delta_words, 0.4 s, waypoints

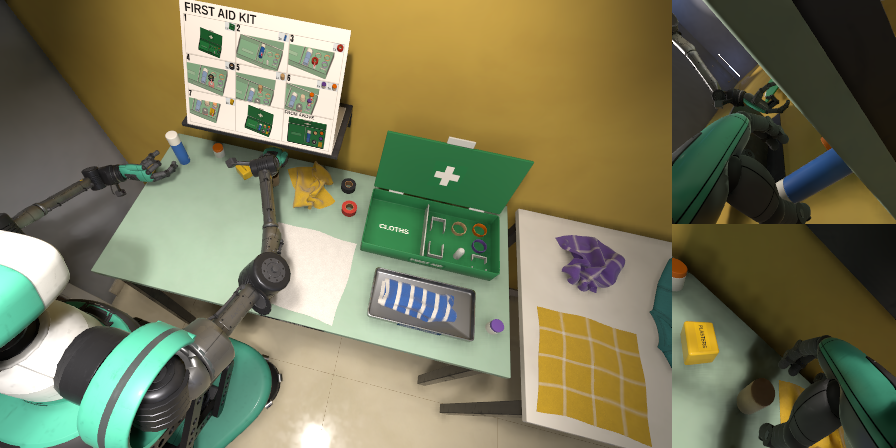R -170 928 719, 0 99 12, 6 -12 99, 66, tips 15 6 124, 24 88 125, 6 88 125, -10 40 66, -22 39 59. L -554 950 768, 57 -1 82, -82 0 57, 73, tips 15 -3 124, 24 -90 125, 6 -91 125, -10 -40 66, -22 -39 59. Base. Camera 1019, 5 87 48, 100 -5 0

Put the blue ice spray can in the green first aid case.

R left 4 down 2 away 5 tipaway 1t500501500i500500500m500500500r500500500l500500500 L right 2 away 2 tipaway 0 open 1t500500500i500500500m500500500r500500500l500500500 B500500500
